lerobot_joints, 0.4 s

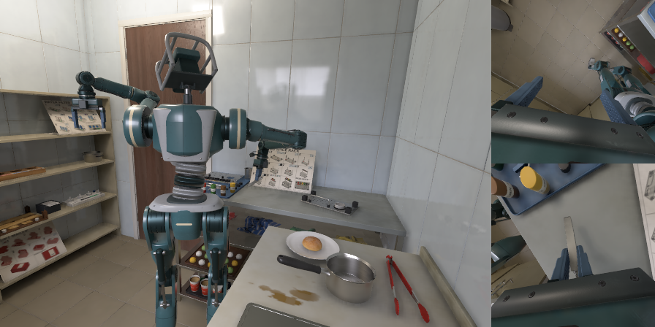R joints 56 73 -72 103 87 -76 -27, 394 -361 107, -6 16 -99, 81 -57 -14, 15. L joints 110 0 58 122 55 104 48, 154 472 425, 0 0 -100, 0 -100 0, 110. Torso joints 480. Base. Camera -1039 -165 519, 97 -8 -22, -8 -100 3
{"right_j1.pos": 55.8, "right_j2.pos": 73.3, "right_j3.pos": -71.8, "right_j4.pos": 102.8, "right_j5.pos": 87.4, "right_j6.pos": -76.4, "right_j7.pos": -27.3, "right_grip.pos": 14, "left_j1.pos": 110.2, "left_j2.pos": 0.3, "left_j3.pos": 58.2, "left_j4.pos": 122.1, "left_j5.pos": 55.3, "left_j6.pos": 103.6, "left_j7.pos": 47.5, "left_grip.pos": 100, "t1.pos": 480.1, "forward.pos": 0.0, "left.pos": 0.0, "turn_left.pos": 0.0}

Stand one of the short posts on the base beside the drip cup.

{"right_j1.pos": 54.3, "right_j2.pos": 83.8, "right_j3.pos": -71.8, "right_j4.pos": 104.3, "right_j5.pos": 87.0, "right_j6.pos": -82.3, "right_j7.pos": -32.2, "right_grip.pos": 0, "left_j1.pos": 110.2, "left_j2.pos": 0.3, "left_j3.pos": 58.2, "left_j4.pos": 122.1, "left_j5.pos": 55.3, "left_j6.pos": 103.6, "left_j7.pos": 47.5, "left_grip.pos": 100, "t1.pos": 480.1, "forward.pos": 0.0, "left.pos": -0.1, "turn_left.pos": 0.0}
